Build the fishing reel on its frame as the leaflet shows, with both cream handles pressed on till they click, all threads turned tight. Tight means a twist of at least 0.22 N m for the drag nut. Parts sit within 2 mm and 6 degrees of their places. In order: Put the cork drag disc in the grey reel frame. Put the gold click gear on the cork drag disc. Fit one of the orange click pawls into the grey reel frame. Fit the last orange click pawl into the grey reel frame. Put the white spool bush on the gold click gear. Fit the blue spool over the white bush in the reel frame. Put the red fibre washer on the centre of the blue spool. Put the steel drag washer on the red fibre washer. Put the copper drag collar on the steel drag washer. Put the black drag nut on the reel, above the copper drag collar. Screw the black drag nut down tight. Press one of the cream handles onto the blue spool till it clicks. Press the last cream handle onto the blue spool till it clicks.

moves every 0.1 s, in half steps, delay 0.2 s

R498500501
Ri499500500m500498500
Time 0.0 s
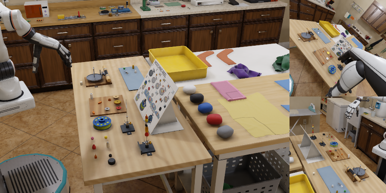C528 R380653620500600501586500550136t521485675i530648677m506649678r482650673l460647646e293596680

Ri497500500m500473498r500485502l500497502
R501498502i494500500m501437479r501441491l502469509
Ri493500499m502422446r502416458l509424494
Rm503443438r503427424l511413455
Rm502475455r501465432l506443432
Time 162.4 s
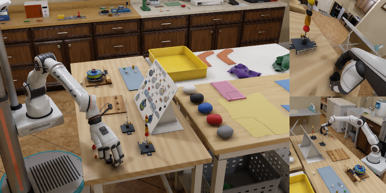C528 R454745547499600501562501422058t522524676i534604678m508603678r486557593l470555584e366660648

Rt500504500
Rt500501500i500499500
Rt500505500i499500500m500498500r500501499l501500499
Rt501510499i499498500m500496499r500500496l501501496
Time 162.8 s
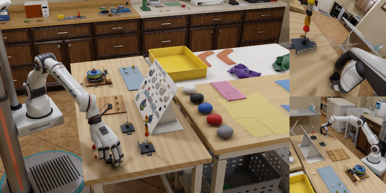C528 R454745547499600501562501422054t521527676i534604678m509602678r486557593l470555584e365660648

Rt501512498i500496499m500495498
R500496500m500497499r500500496l501501496
R501480502t502511498i500495499m500497499r500500496l501501496
R501460502t502496501i500501501m500504502r500500503l500500503
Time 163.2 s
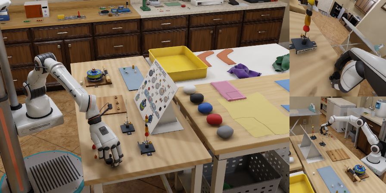C528 R454745547499600501562501422043t520534675i533601677m509598676r486557589l470556580e365660648

R501456504t502492502i500502501r499501505l500499502
R500466503
R498478501t500497500r500500503l500500503
R498484501
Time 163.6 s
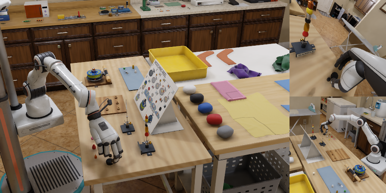C528 R454737547499600500562501422049t522531677i533601678m509601678r486557592l470556582e365658649

Rt500501500l500500502
hold
hold
R490508497
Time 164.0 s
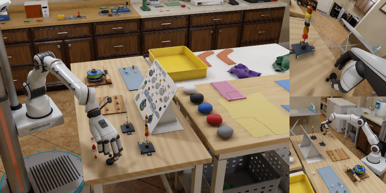C528 R454736547499600501562501422049t522531676i533602678m509602678r486557594l470556584e365658649

R482518493
R486528495
R496528501
R498526501
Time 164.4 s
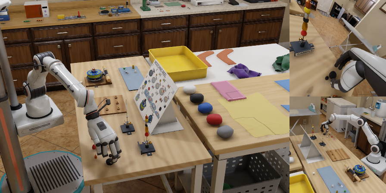C528 R452739546499600501562501422049t522531677i533602678m509602678r486557594l470556584e364658648

R498518501
R498514501
R500508503
R500502503
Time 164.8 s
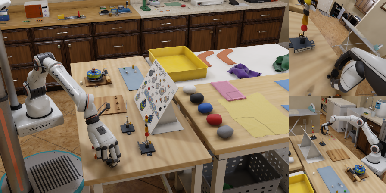C528 R452744546499600501562501422049t522531677i533602678m509602678r486557594l470556584e364659648

hold
Rt499500500
Rt500505500i500496500m500495500
hold
Rt500505500i500495500m500495500
Rt500504500i500495500m500495500
